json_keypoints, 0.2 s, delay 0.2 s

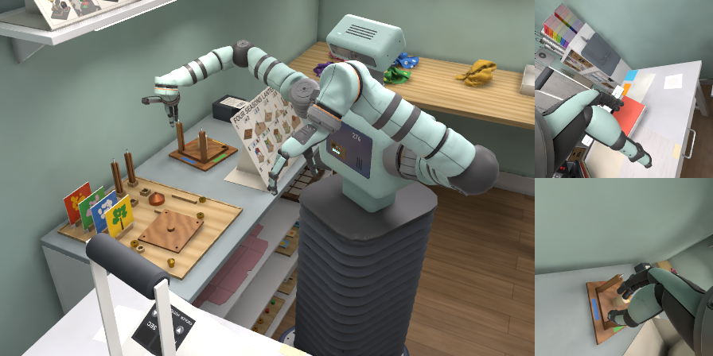R 340 -642 216, -1 1 -100, -55 -84 0, 30, tips 13 18 105, 20 60 105, 6 61 105. L 471 259 512, 0 0 -100, -100 0 0, 81, tips 13 10 103, 18 -89 104, 3 -90 105. Base. Camera 950 887 1036, -46 -69 -55, -83 55 0
{"right": {"points": [340.9, -643.1, 335.5, 353.5, -621.3, 215.6, 326.3, -662.8, 215.4], "thumb": [12.6, 18.3, 104.6], "index": [19.8, 60.4, 105.4], "middle": [5.7, 60.7, 105.0]}, "left": {"points": [470.9, 259.4, 631.5, 420.8, 259.4, 511.4, 521.4, 259.3, 511.6], "thumb": [12.7, 10.3, 103.3], "index": [17.8, -89.0, 104.3], "middle": [3.4, -89.5, 105.2]}, "base": [0.0, 0.0, 0.000]}

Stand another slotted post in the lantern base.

{"right": {"points": [433.8, -642.2, 331.0, 435.1, -617.7, 211.0, 431.9, -667.0, 211.0], "thumb": [12.7, 18.0, 104.6], "middle": [5.7, 60.5, 105.8]}, "left": {"points": [470.5, 259.8, 631.6, 420.5, 259.7, 511.5, 521.1, 259.7, 511.7]}}
